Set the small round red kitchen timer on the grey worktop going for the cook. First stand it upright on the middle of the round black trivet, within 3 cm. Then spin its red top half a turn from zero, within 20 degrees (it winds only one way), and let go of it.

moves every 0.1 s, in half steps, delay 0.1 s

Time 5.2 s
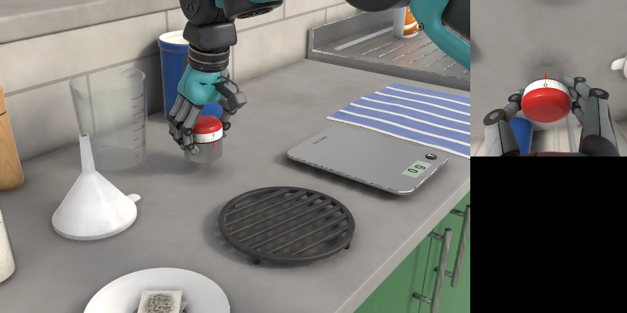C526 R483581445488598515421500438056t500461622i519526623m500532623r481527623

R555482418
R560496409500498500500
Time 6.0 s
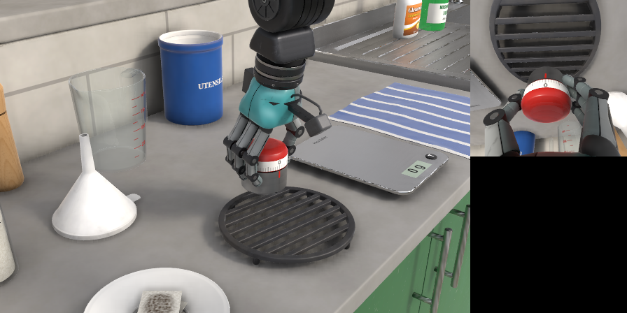C526 R505578411488598515422500437056t500461622i519526623m500532623r481527623

R521536470500498500500
R509536489
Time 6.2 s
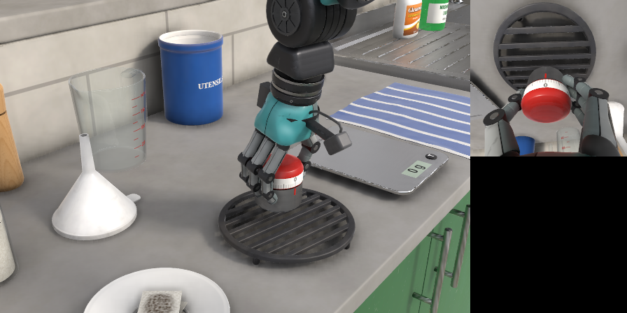C526 R510582404487598515423500437056t500461622i519526623m500532623r481527623

R504524496
R500512500
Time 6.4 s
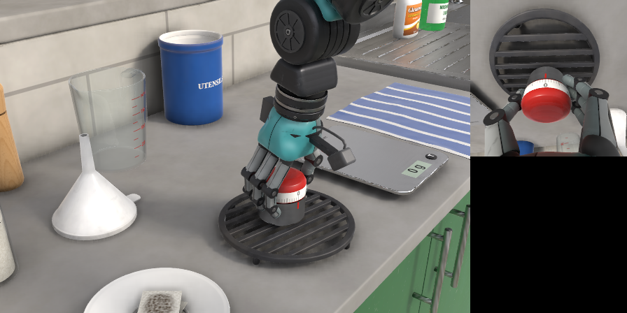C526 R511585403487598515423500436056t500461622i519526623m500532623r481527623

hold
hold
hold
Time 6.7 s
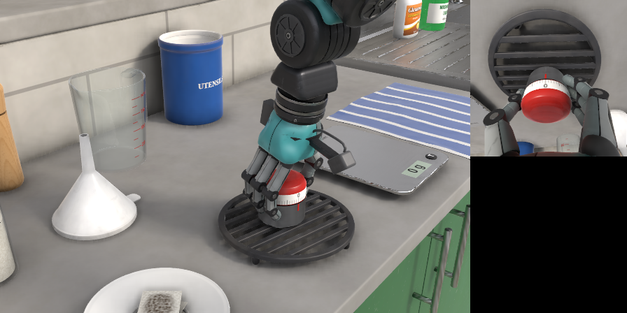C526 R511586403487598515423500436056t500461622i519526623m500532623r481527623

R500504500t500513499i500493499m500493499r500493499
R500502500t500499500i500499500m500499500r500499500
Ri500501500m500501500r500501500
R500498500498500498500
R500488502491500493500t500501500i500501500m500501500r500501500
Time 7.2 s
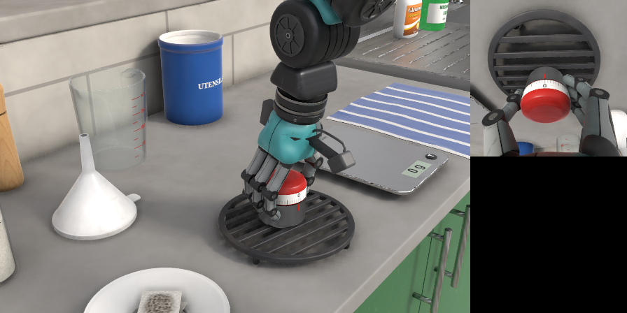C526 R511586403487598515423500436059t500459621i519527623m500533623r481527623

R500476504485500487500t500499500i500501500m500502500r500501500
R499472506481500482500t500496500i500506500m500506500r500506500
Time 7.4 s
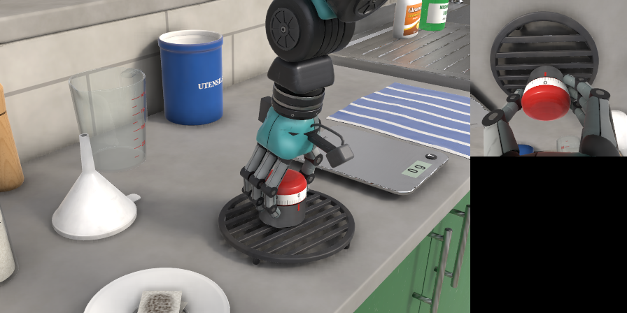C526 R511584403491599511423500436061t500459621i519528623m500534623r481528623

R498472504481500484500t500492500i500514500m500509500r500512500
R500482502487502491500t500493500i500514500r500513500
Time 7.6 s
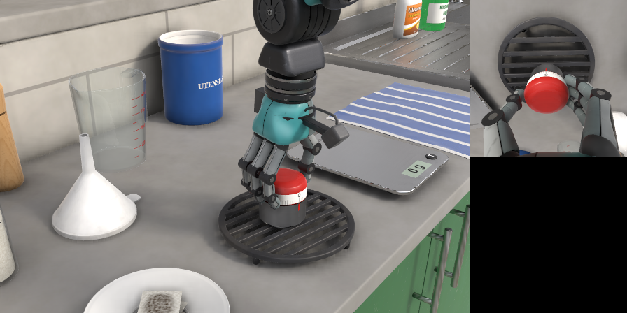C526 R511581403497600504423500436065t500457622i519531623m500537623r481531623

Rt500497500m500504500
R500500500500500498500t500501500i500504500
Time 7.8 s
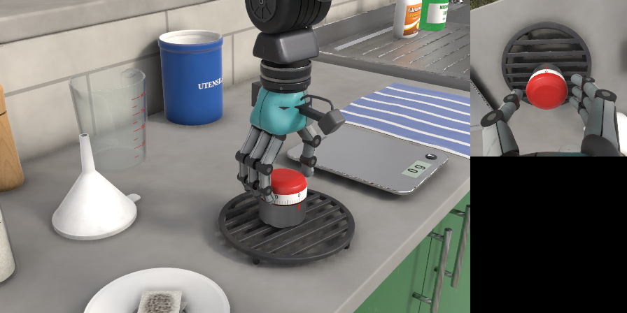C526 R511579403499600500423500437075t500453622i519540623m500542623r481540624

hold
Rt500503500
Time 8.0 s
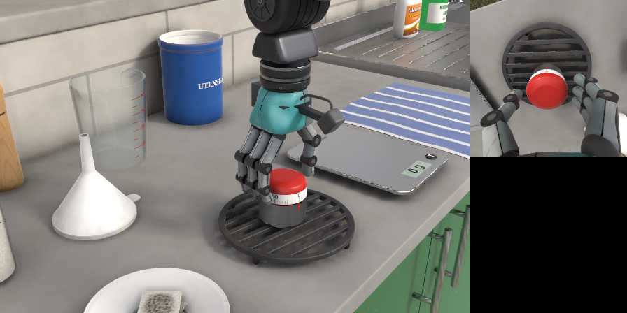C526 R511579403500600500423500437075t500453622i519543623m500542623r481542623

Rt500506500i500499500m500498500r500499500
Rt500509500i500495500m500495500r500495500
Rt500511500i500492500m500491500r500492500
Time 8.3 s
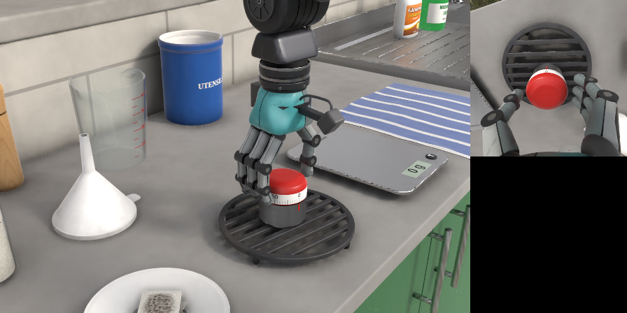C526 R511579403500600500423500437072t500455622i519543623m500542623r481542623

Rt500510500i500489500m500489500r500489500
Rt500496500i500489500m500488500r500488500
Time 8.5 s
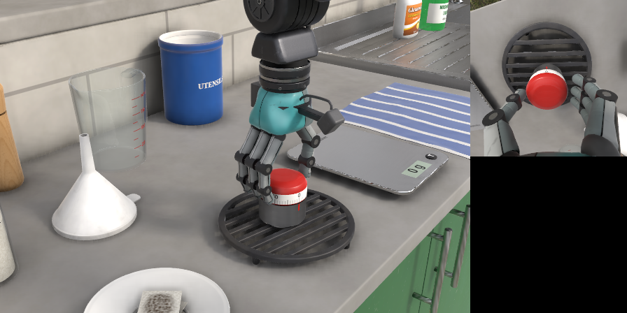C526 R511579403500600500423500437066t500459622i519540623m500539623r481540623

Ri500488500m500501500r500488500
Rt500504500i500499500m500497500r500499500
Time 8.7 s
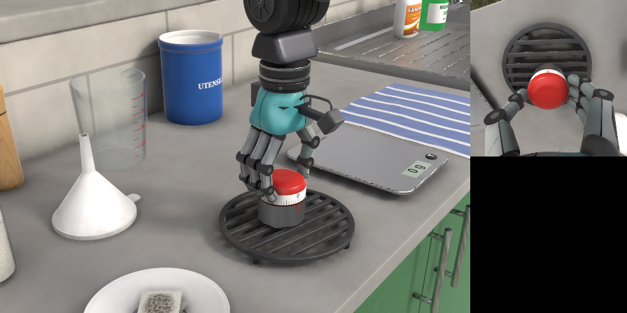C526 R511579403500600500423500437059t500462622i519532623m500535623r481532623

Rt500522497i500495498m500494499r500496498
Rt500534492i500489497m500483497r500489497
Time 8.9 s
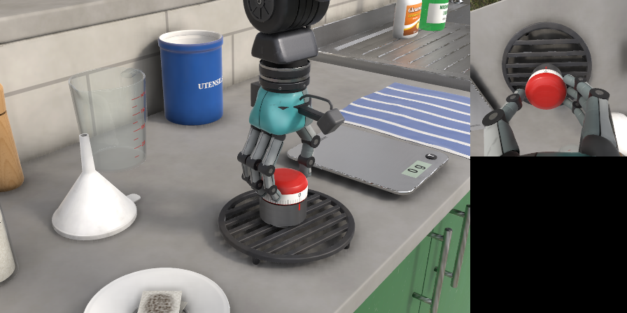C526 R511579403500600500423500437061t500458622i519528624m500534623r481527624

Rt500534491i500485496m500480496r500483496
Rt500535489i500479495m500474495r500478495
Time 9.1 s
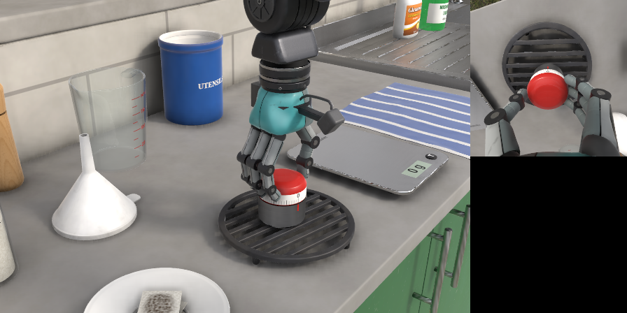C526 R511579403500600500423500437056t500464622i519529623m500534623r481529623

Rm500474494r500478494
Rt500535489
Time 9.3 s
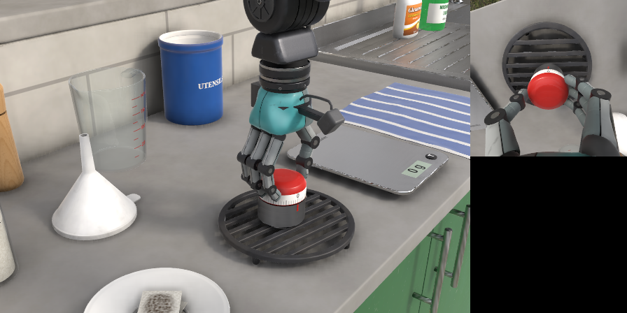C526 R511579403500600500423500437055t500464621i519528623m500534623r481528623

Ri500481495
hold
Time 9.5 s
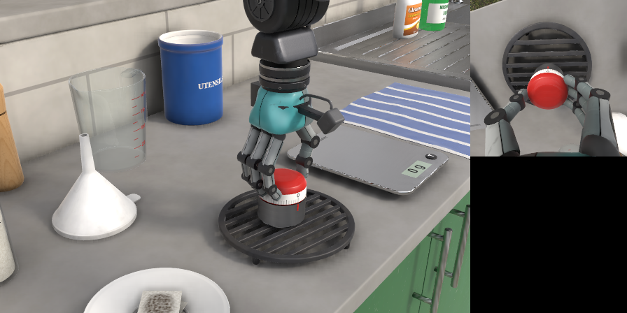C526 R511579403500600500423501437055t500464621i519528623m500533623r481528623

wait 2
R500508500
R500512500
R500514500
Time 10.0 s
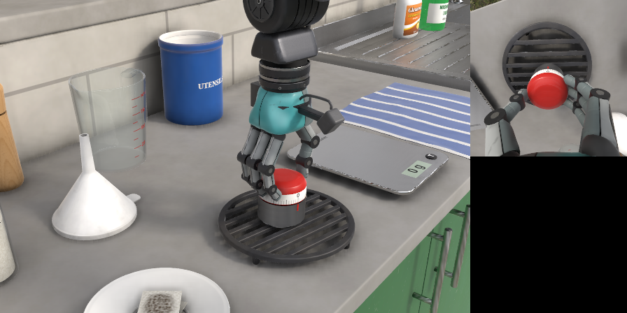C526 R511580403500600501423501436055t500464621i519528623m500533623r481528623

R500516500498504500500
R502516500498522500500
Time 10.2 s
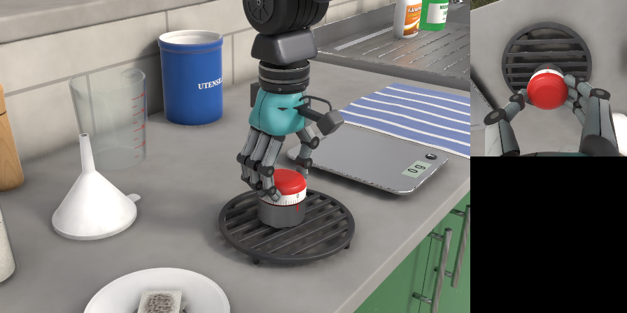C526 R511580403500600501423501436055t500463621i519528623m500533623r481527623

R502514502500546500500t500537488i500483496m500478496r500482496
R502514502500576500500
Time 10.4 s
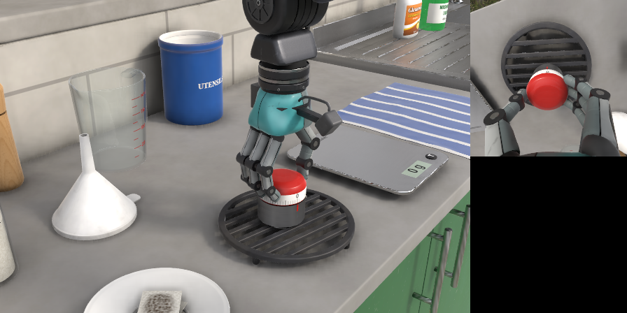C526 R511580403500600500421500438055t500463621i519527623m500533623r481527622

R500514502500598500500
R500514502500610500500
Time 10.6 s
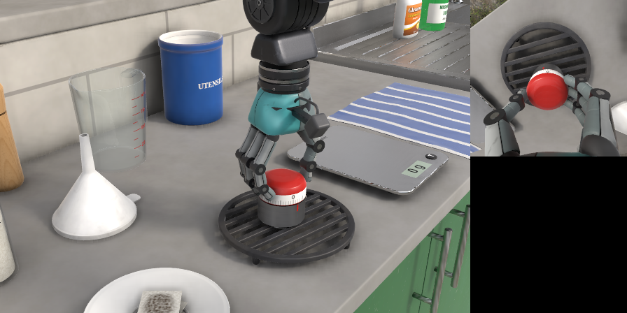C526 R511580403500600500407500463055t500463621i519528623m500533623r481527623

R500514502500612500500
R500514502500612500500
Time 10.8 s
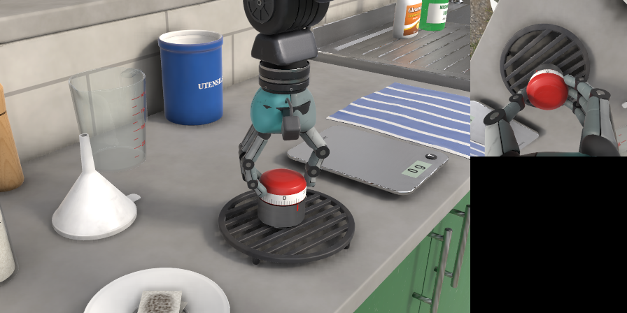C526 R511580404500600500400500491055t500463621i519528623m500533623r481527623

R502514502500612500500
R502514502500612500500
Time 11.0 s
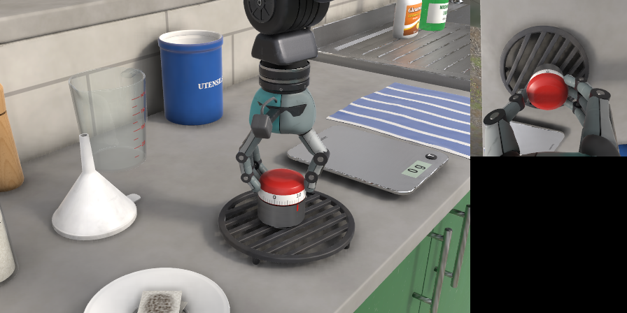C526 R511580404500600500408500540055t500463621i519528623m500533623r481527623

R502514502498612500500
R502514502498612498500
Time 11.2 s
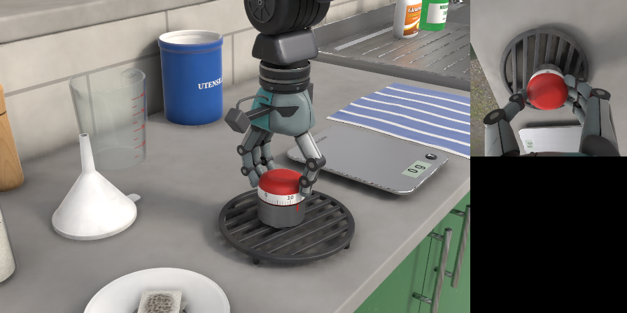C526 R511580404500600501431499572055t500463621i519528623m500533623r481527623

R502514502500614498500
R502514500500612498500
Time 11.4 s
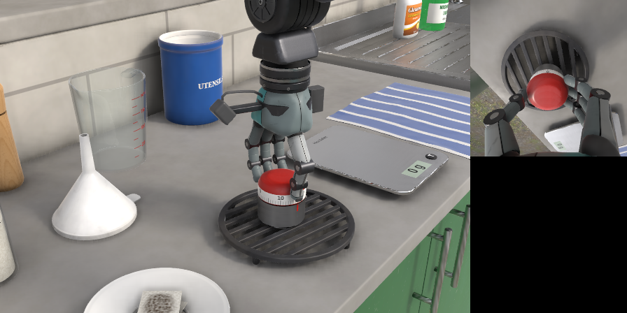C526 R511580404499600500455500589055t500463621i519528623m500533623r481527623

R502514500500612500500
R502514500500612500500
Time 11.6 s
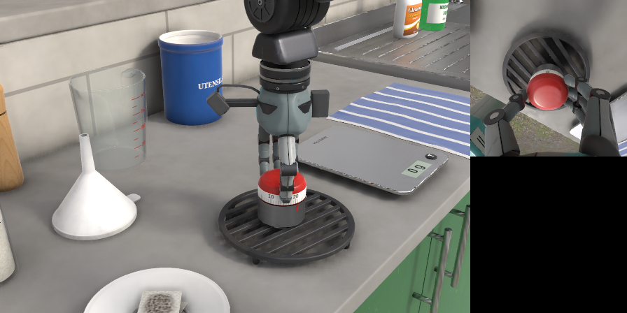C526 R511580404500600500504500600055t500463621i519528623m500533623r481527623

R502514500500608498500
R502514500500590498500
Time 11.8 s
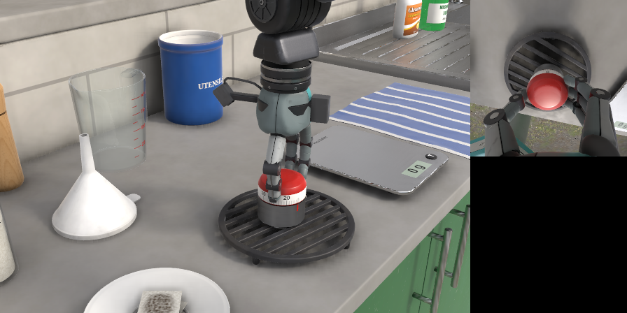C526 R511580404499600500543500590055t500463621i519528623m500533623r481527623

R502514500500568500500
R500514500500538500500
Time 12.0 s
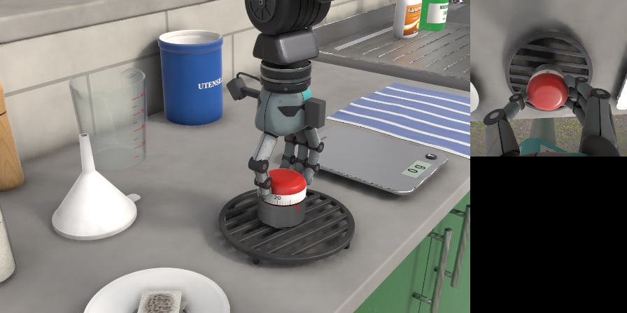C526 R511580404500600500565500576055t500463621i519528623m500533623r481527623

hold
hold
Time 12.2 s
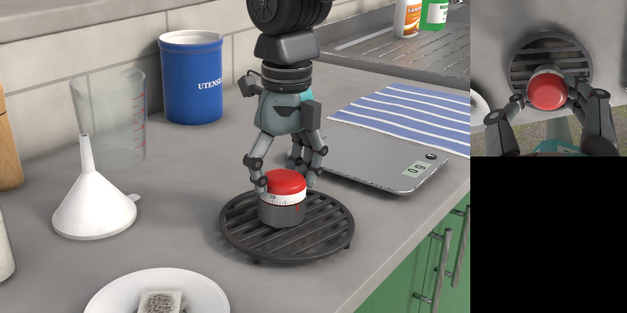C526 R511580404499600500580500560055t500463621i519528623m500533623r481528623

R500512502t500528493i500487497m500482497r500486497
R500510502t500510499i500495499m500494499r500495499
R500508500t500499500i500501500m500501500r500501500
R500506500
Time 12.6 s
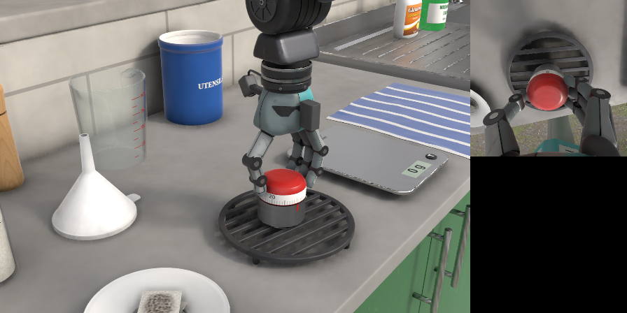C526 R511580404500600500581500559056t500463621i519528623m500534623r481528623

R500502500i500501500m500501500r500501500
R500496500t500500501
